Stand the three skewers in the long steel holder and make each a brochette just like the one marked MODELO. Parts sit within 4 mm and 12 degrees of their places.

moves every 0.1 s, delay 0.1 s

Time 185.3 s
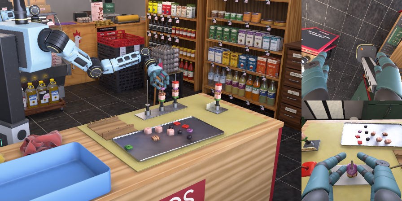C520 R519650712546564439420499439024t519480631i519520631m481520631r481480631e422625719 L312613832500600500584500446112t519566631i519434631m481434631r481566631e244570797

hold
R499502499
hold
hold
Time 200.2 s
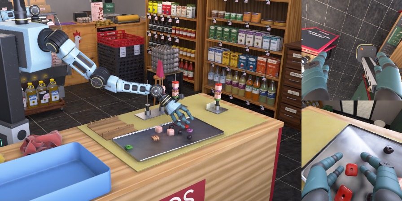C520 R549679656570565470461499408040t519472631i519528631m481528631r481473631e436629683 L312613832500600500584500446112t519566631i519434631m481434631r481566631e244570797

R498501500
hold
Rr500499501
Rt500505500i500495500m500495500r500504501
hold
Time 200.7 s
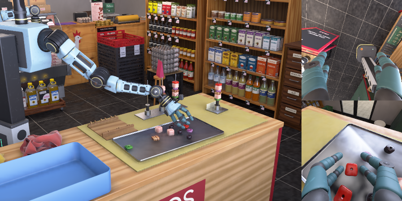C520 R548679656570565470461499408038t519473631i519527631m481527631r481473631e436629683 L312613832500600500584500446112t519566631i519434631m481434631r481566631e244570797

Rt500505500i500495500m500495500r500505500
Rt500501500i500499500m500499500r500502500
Rt500504499i500494499m500494499r500508498
Rt500506498i500492498m500492498r500511497
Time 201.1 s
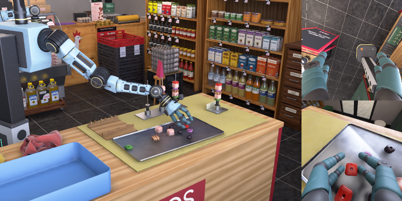C520 R548679656570565470461500408029t519478631i519522631m481522631r481475631e436629684 L312613832500600500584500446112t519566631i519434631m481434631r481566631e244570797

Ri500492498m500492498
Rt500504499m500493498r500509498
R499500499t500497502i500504502m500500501r500503501
R499491499500500500500t500496502
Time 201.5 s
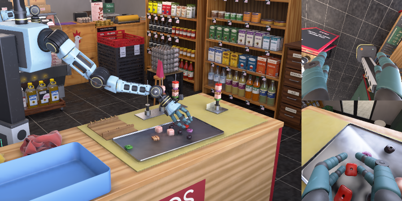C520 R548679656570565470461500408017t519482630i519516630m481521631r481477631e436629683 L312613832500600500584500446112t519566631i519434631m481434631r481566631e244570797

R499479500
R497461503500502500500m500499500r500503500
R493448508500503500500i500501500r500503500
R486442517500505500500m500498499r500504499
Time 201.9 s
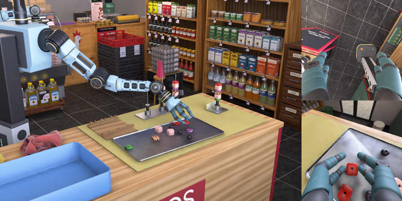C520 R548668657569565469460500409025t519479631i519520631m481523632r481478632e434630687 L312613832500600500584500446112t519566631i519434631m481434631r481566631e244570797

R481442526500507500500m500497499
R476446535500509500500
R474451540500510500500m500496499
R472457545500511500500
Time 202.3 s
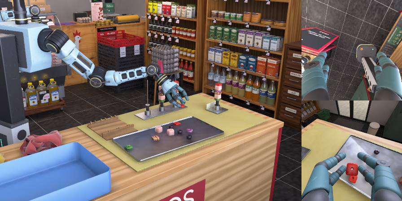C520 R540650668566565463452500412025t519479631i519521631m481523632r481478632e430631698 L312613832500600500584500446112t519566631i519434631m481434631r481566631e244570797

R472460548500511500500m500495499r500504498
R472463551500511500500
R473466553500511500500
R474469555500511500500m500495499
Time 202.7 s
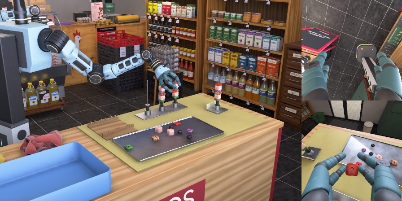C520 R531637685561565455441500419026t519479631i519521631m481523632r481478631e426629710 L312613832500600500584500446112t519566631i519434631m481434631r481566631e244570797

R475471556500510500500m500494499
R477474556500509500500
R479478553500508500500m500494498
R484486543499506500500
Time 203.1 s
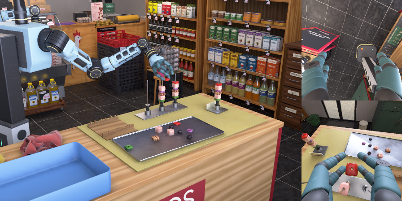C520 R522628704556565449433500426026t519479631i519521631m481522632r481478631e423624720 L312613832500600500584500446112t519566631i519434631m481434631r481566631e244570797

R490492530m500494498r500505499
R495497516500502500500
R497500507
Rr500506499
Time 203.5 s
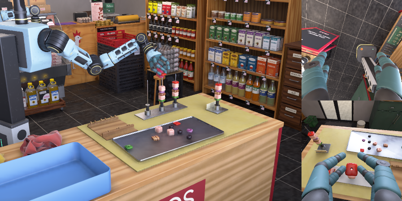C520 R519626712554565446430500428026t519479631i519521631m481521631r481478631e422621724 L312613832500600500584500446112t519566631i519434631m481434631r481566631e244570797

hold
hold
R499505499r500507499
R499512499m500494498r500507498
R499517498
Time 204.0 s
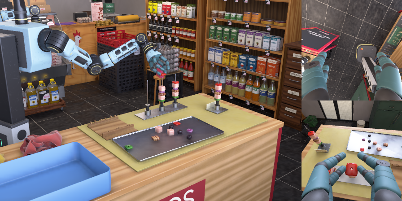C520 R519627713554565447430500428026t519479631i519521631m481521631r481478632e421622724 L312613832500600500584500446112t519566631i519434631m481434631r481566631e244570797

R499520498r500507498
R499526498r500507498
R499532499
R499531499
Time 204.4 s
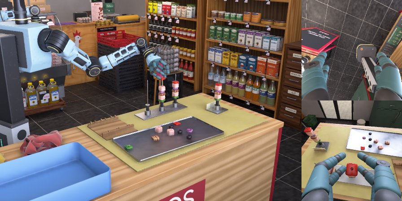C520 R519635713554565446430500428026t519479631i519521631m481522631r481478631e419625722 L312613832500600500584500446112t519566631i519434631m481434631r481566631e244570797

R499524499m500493499r500507498
R499514499
hold
Rm500492498
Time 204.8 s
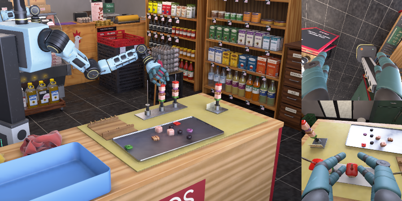C520 R519642713554565446430500428026t519479631i519521631m481522631r481479631e418627721 L312613832500600500584500446112t519566631i519434631m481434631r481566631e244570797

Rr500507498
hold
Rt500494500i500506500m500498499r500502499
Rt500493500i500507500m500500499r500499499
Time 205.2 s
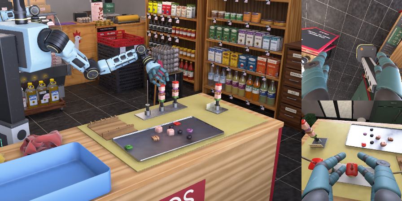C520 R519643713555565447430500428028t519478631i519522631m481522631r481478631e418627721 L311613832500600500584500446112t519566631i519434631m481434631r481566631e244570797

Rm500502499r500498499
Rm500502499r500498499
Rm500503499r500497499
Rm500504501r500496501
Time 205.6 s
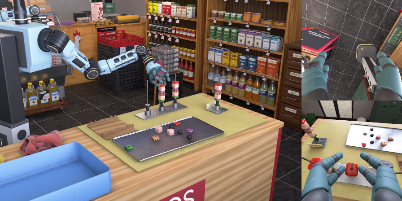C520 R519643713554565447430500428039t519472631i519528631m481524630r481476630e418627721 L312613832500600500584500446112t519566631i519434631m481434631r481566631e244570797

R500498499
R500489499
R500478498m500501500
R500465496500499500500
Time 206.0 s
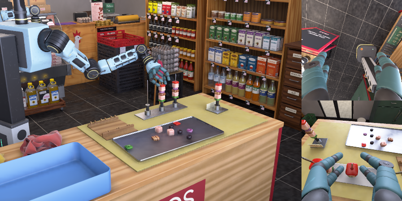C520 R519640713554565447430500428039t519472631i519528631m481528631r481472631e419626721 L312613832500600500584500446112t519566631i519434631m481434631r481566631e244570797

R499458493500497500500
R497461481500494500500
R495470467500492500500
R492484451500489500500
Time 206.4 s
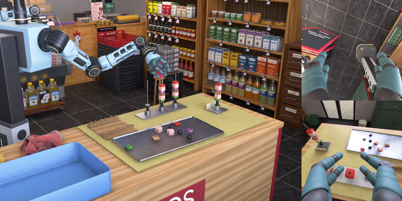C520 R518627708557565450435500424039t519472631i519528631m481528631r481472631e419625722 L312613832500600500584500446112t519566631i519434631m481434631r481566631e244570797

R489496440500487500500
R486506434500485500500e487527474
R485511433500483500500e487528470
R483514434499482500500e487527468
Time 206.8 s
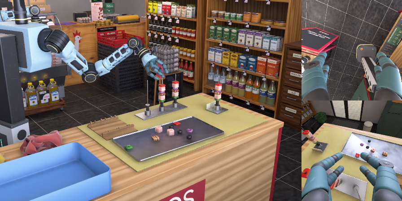C520 R514628687565565462449500414039t519472631i519528631m481528631r481472631e415634714 L312613832500600500584500446112t519566631i519434631m481434631r481566631e244570797

R482517435499481500500e488524466
R481519436499480500500e488522464
R480521437500480500500e489520460
R480522438500479500500
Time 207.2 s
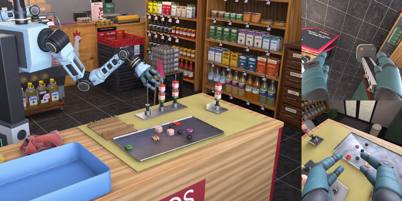C520 R509634665572565478471500404039t519472631i519528631m481528631r481472631e411642701 L312613832500600500584500446112t519566631i519434631m481434631r481566631e244570797

R479523439500479500500
R478524440500479499500
R477525441500479499500
R476526441501479500500
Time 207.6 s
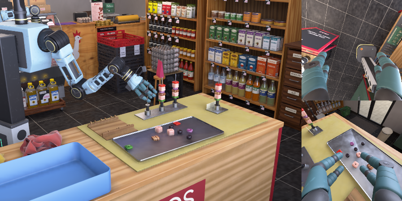C520 R502643644576565497496499400039t519472631i519528631m481528631r481472631e408646686 L312613832500600500584500446112t519566631i519434631m481434631r481566631e244570797

R475527442501480500500
R475527442500481500500
R474528443500481500500
R473529445500482500500
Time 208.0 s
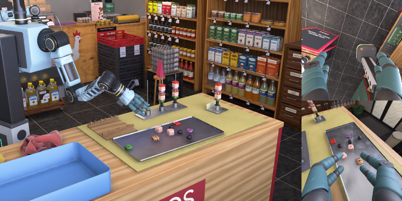C520 R493653624574565516521500402039t519472631i519528631m481528631r481472631e406646669 L312613832500600500584500446112t519566631i519434631m481434631r481566631e244570797

R473530446500484500500
R473531449500486499500
R474531454500487499500
R479527465500491500500
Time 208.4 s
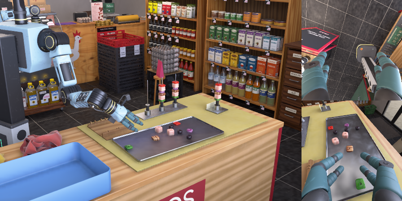C520 R484664607570564530539501408039t519472631i519528631m481528631r481472631e404642653 L312613832500600500584500446112t519566631i519434631m481434631r481566631e244570797

R486521477499494500500
R492514489
R497507495499499501500
hold
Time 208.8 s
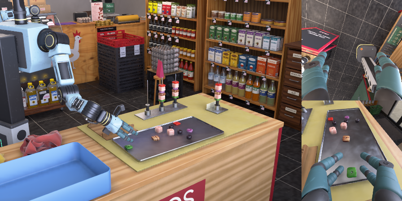C520 R481670601569564534544500410039t519472631i519528631m481528631r481472631e403639647 L312613832500600500584500446112t519566631i519434631m481434631r481566631e244570797

hold
R499500500
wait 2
R499504500500502500500
R499509501500504500500
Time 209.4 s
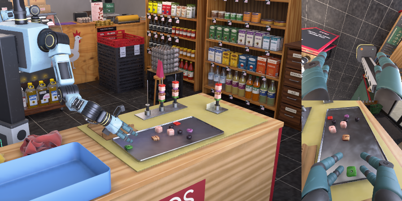C520 R481670601568565533544500410039t519472631i519528631m481528631r481472631e403639648 L312613832500600500584500446112t519566631i519434631m481434631r481566631e244570797

R499518501500505500500
R499523501500504500500
R499523500
R499518500
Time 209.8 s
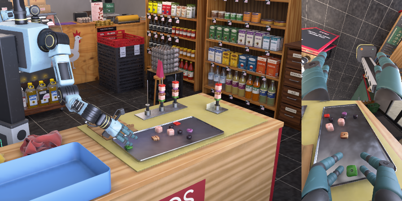C520 R480676601570565530539500408039t519472631i519528631m481528631r481472631e403641650 L312613832500600500584500446112t519566631i519434631m481434631r481566631e244570797

R499510500
hold
R499502500
R499502499500500500500
